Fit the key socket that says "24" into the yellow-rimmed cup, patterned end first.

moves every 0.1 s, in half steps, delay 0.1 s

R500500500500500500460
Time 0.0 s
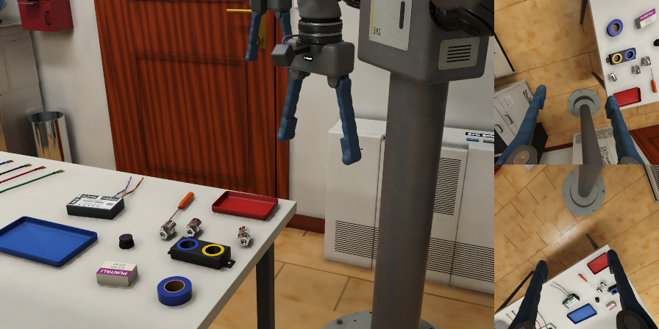C523 R512567565500600500565500424124e496501647 L525577449500600500435500576124e545481524

R496506491499508498460
R487518477498518496460
R475532454497536493500
R463548435495552489460
R457558421491564486460
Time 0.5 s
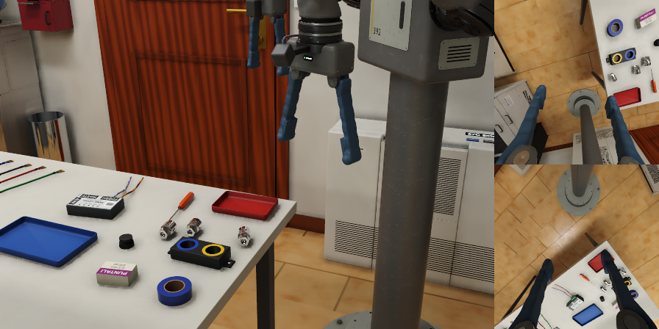C523 R509572558504600498550497414082e495506642 L525577449500600500435500576124e545481524

R454564415491570486460
R451564413491570486500
R450566411491570486500
R449566409491570486500
R449568409491570486500
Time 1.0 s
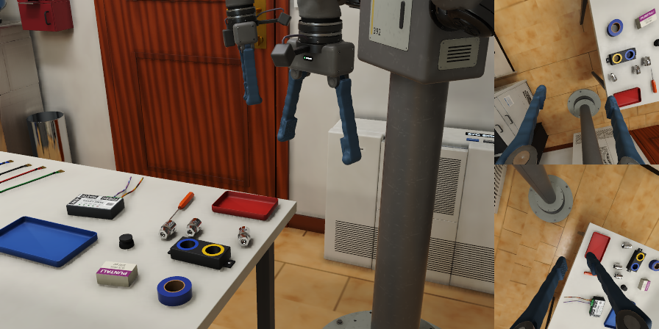C523 R499585540512599490501489401042e494520630 L525577449500600500435500576124e545481524

R449568409491570486500
R450568411490570489500
R450568411490570489500
R451566413490572487500
R452566414490574487500
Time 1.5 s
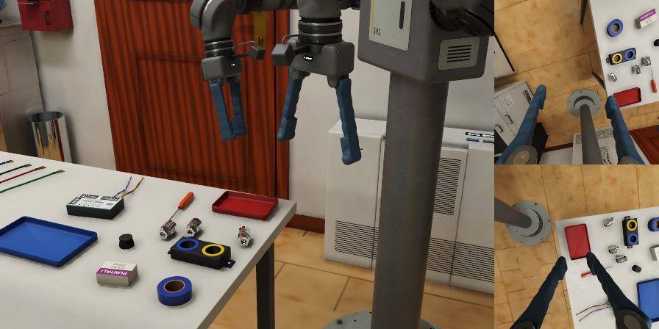C523 R488600521514597478451487414042e497534616 L525577449500600500435500576124e545481524

R453566418490576487500
R455564422491576486500
R457562427491578486500
R463556435489580485500
R468552444489580485500e528552470
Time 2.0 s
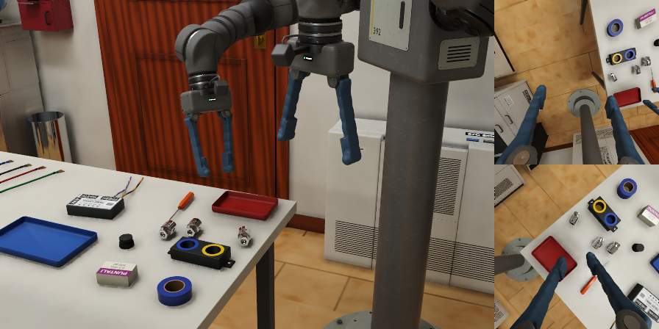C523 R479613504509594466411492455042e505546604 L525577449500600500435500576124e545481524

R474542457490574487500
R481532469492564488500
R487522482494550492500
R493514490496536495500
R496508495497522497500
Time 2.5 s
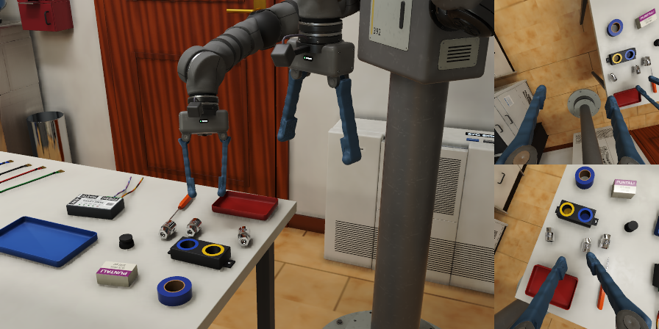C523 R476620498501591460400499498042e508553601 L525577449500600500435500576124e545481524

R499504498
hold
R500502500500502500500
hold
hold
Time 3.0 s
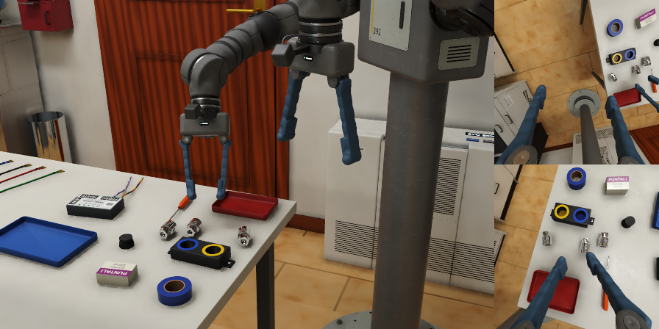C523 R475621498499591459400500503042e508553602 L525577449500600500435500576124e545481524

hold
R477502489487508501494
R455506479476516505500
R431510470464522508500
R421510464458526509500
R421512464454528510500
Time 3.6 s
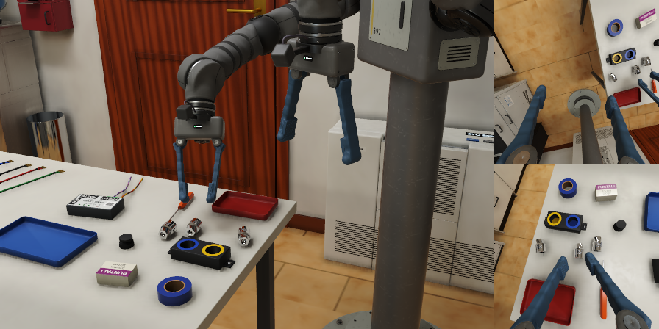C523 R468622494493585447401499512036e508559604 L525577449500600500435500576124e545481524

R429514467454530510500
R448512478462524509500
R469508486470518507500
R485504492480512505500
hold
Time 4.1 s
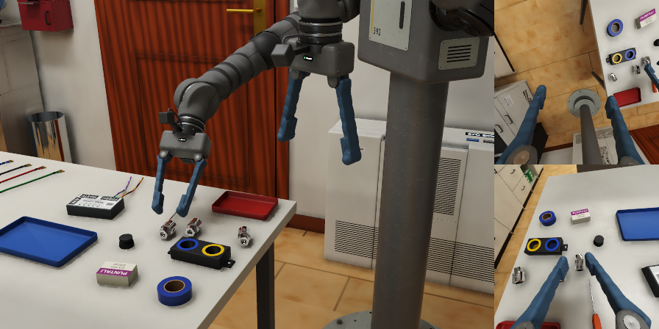C523 R456624489478567429404500529036e510569608 L525577449500600500435500576124e545481524

hold
hold
R498500501
hold
hold
R498512501498506501500
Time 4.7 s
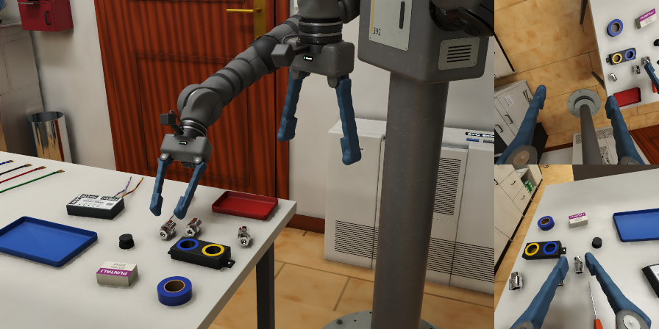C523 R456625488476565427405500531036e510570609 L525577449500600500435500576124e545481524

R498526501498510501500
R501538502500510500500
R503542501
R500534500
R502524499500500500464
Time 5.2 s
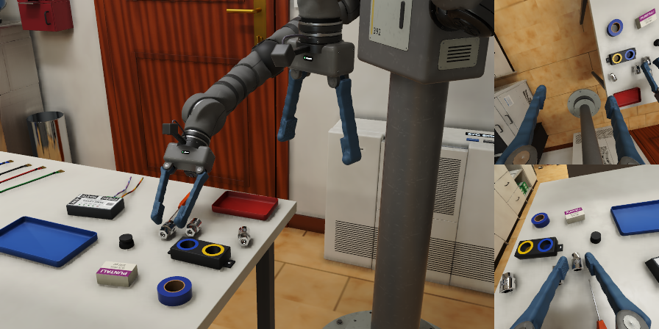C523 R456631489473564429407500536036e512573608 L525577449500600500435500576124e545481524

R500514500
R500508500
hold
hold
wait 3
R503482501497500499500 L486498509504500500460
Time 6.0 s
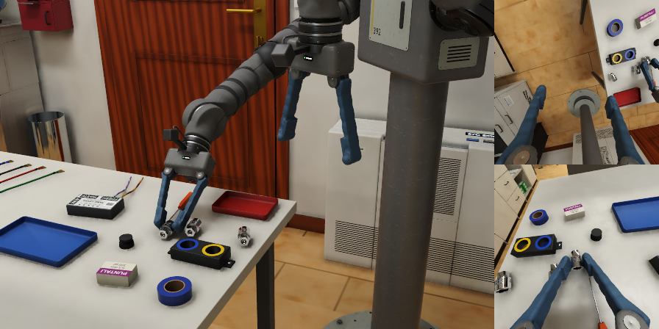C523 R456633489473564428406500535025e513574607 L525577449500600500435500576124e545481524

R504458500495498498500 L472496515510500502460
R513430499483492492500 L450494530515500504460
R523416498472486487500 L436490538520500506460
R531414501461482483500 L426490545524500504460
R539416504456480481500e498542558 L423490547525500506460
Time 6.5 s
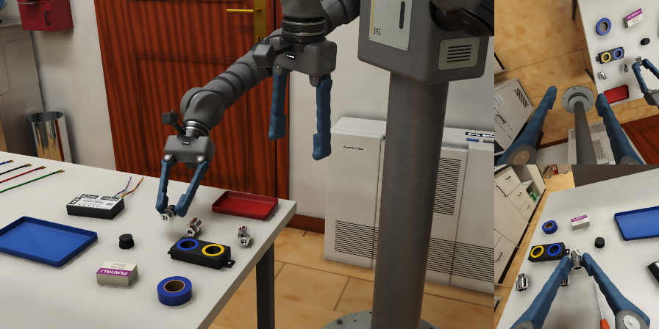C523 R459620489481556419405510529025e509574615 L515575454497599511435490576082e545483521

R546420505453478480500e510550550 L423494549525500506460e489524476
R549422506453478480500e518554540 L424494551525500506476e485530483
R554428506453480480500 L426496554525498506500e479542488
R556434507456480481500 L427500556525498506500e478544490
R559438508454480482500 L430504559526498508500e477548493
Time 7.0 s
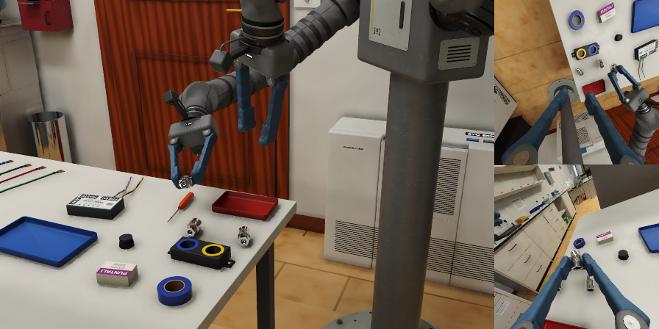C523 R470605490501528404405531508025e512585624 L499574465494596528435474572037e541490518

R561440509454480482500 L434510562528500507500e480546490
R561444509453480480500 L440516565528500509500e482544491
R559450508455480479500 L449522566528500509500e482544495
R550458508460482481500 L464528561526500508500e485538500
R540466506466484485500 L478530552522500505500
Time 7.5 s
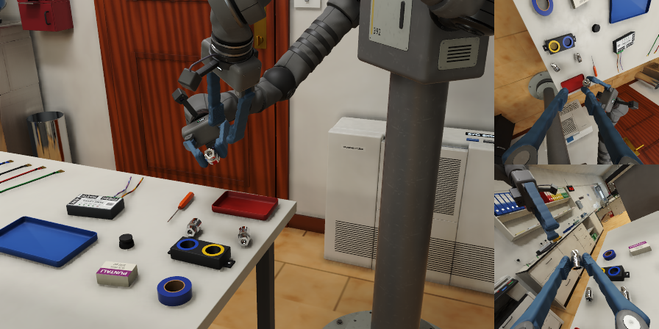C523 R482593492517496402412543483025e521595623 L487578479489588546437458565037e537499517

R529476506473488490500 L490526540
R522482505481492493500 L497520528508498503500
R514490502489496494500 L499512518
R511494499494496496500 L502508508
hold
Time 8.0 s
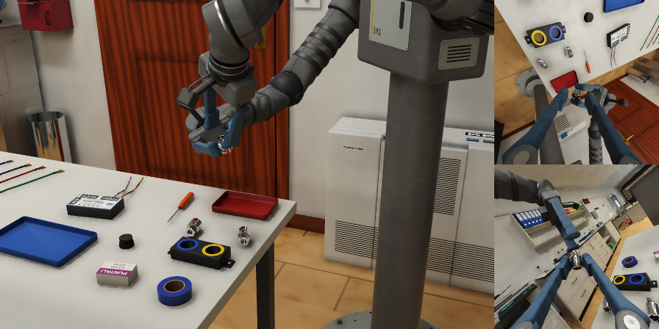C523 R487590493522481404416546472025e525597620 L485582485487584552438452562037e536502518

hold
R501498502
hold
hold
R500500500
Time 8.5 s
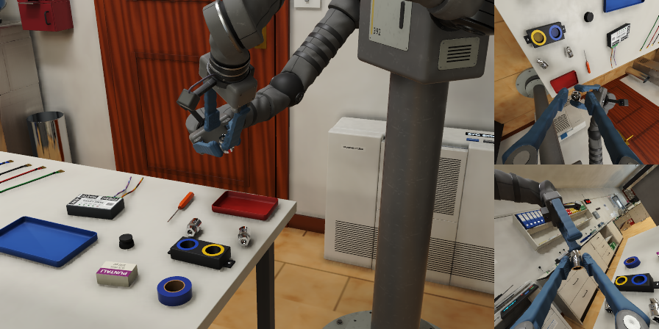C523 R487589493523481404416545471025e525597620 L485582485487584552438452562037e536502518

L501504506
L502512514502500499500
L505520520
L506522522
L504520518
L502514514
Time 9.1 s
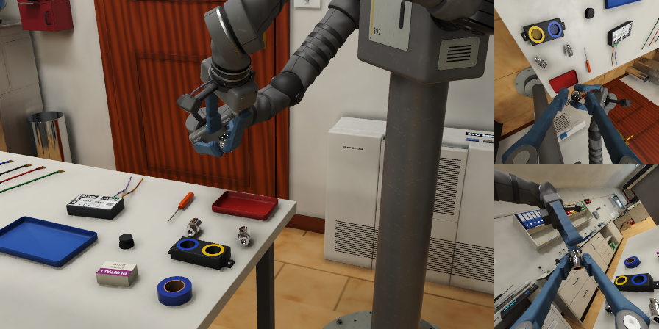C523 R487589493523481404416546471025e525597620 L486585488487584553437452561037e535503521

L502508508
hold
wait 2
L500500500500500500464
hold
L500502500
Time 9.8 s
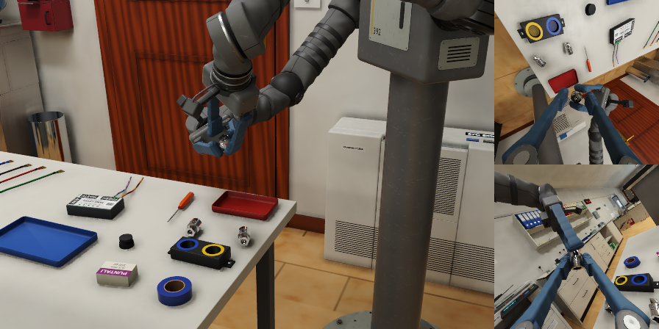C523 R487589493523481404416545471025e525597620 L486587489487584553437452561037e534503522

hold
hold
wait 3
R500500500500500500521
hold
hold
